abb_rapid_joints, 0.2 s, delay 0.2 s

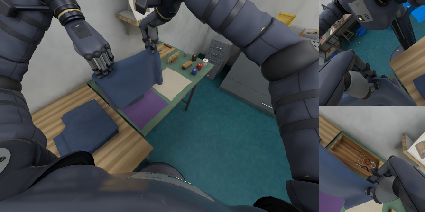R joints 96 4 -72 77 80 -74 18, 546 144 353, 1 1 -100, 56 83 1, 3, tips 13 34 124, 22 51 126, 2 52 127, -13 47 122, -28 49 109. L joints 76 61 -44 107 134 -111 -61, 366 265 353, -1 -1 -100, 56 83 -1, 2, tips 15 -31 124, 21 -48 125, 4 -48 126, -13 -48 122, -28 -49 110. Torso joints 699. Base. Head 12 56. Camera 121 15 599, 55 12 -83, 21 -98 0
T_ROB_R: MoveAbsJ [96.3,3.9,-71.6,76.6,80.3,-73.7,17.9], vmax, fine, tool0;
T_ROB_R: g_MoveTo 2.5;
T_ROB_R: Set_thumb [13.5,33.7,124.4];
T_ROB_R: Set_index [21.9,50.7,125.8];
T_ROB_R: Set_middle [2.4,51.7,127.5];
T_ROB_R: Set_ring [-12.9,47.1,122.2];
T_ROB_R: Set_little [-28.0,48.7,109.3];
T_ROB_L: MoveAbsJ [76.2,61.3,-44.3,106.8,133.7,-111.1,-60.7], vmax, fine, tool0;
T_ROB_L: g_MoveTo 1.9;
T_ROB_L: Set_thumb [15.4,-30.9,124.0];
T_ROB_L: Set_index [20.8,-47.8,124.8];
T_ROB_L: Set_middle [4.0,-47.9,125.8];
T_ROB_L: Set_ring [-12.9,-48.1,121.8];
T_ROB_L: Set_little [-27.9,-48.6,109.6];
Set_torso [699.5];
Set_base [0.0,0.0,0.0];
Set_head [12.0,56.1];

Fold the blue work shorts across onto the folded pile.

T_ROB_R: MoveAbsJ [96.3,3.9,-71.6,76.8,80.3,-73.7,18.0], vmax, fine, tool0;
T_ROB_R: g_MoveTo 0.0;
T_ROB_R: Set_thumb [19.8,74.5,104.1];
T_ROB_R: Set_index [17.9,26.5,113.7];
T_ROB_R: Set_middle [5.6,35.3,118.4];
T_ROB_R: Set_ring [-12.8,46.8,122.0];
T_ROB_R: Set_little [-27.8,49.5,109.3];
T_ROB_L: MoveAbsJ [76.1,61.5,-44.2,107.0,133.8,-111.0,-60.7], vmax, fine, tool0;
T_ROB_L: g_MoveTo 0.4;
T_ROB_L: Set_thumb [19.9,-68.5,105.7];
T_ROB_L: Set_index [18.4,-26.5,113.5];
T_ROB_L: Set_middle [5.2,-35.7,118.7];
T_ROB_L: Set_ring [-12.5,-46.4,122.0];
T_ROB_L: Set_little [-27.8,-48.5,109.6];
Set_base [0.0,0.0,14.3];
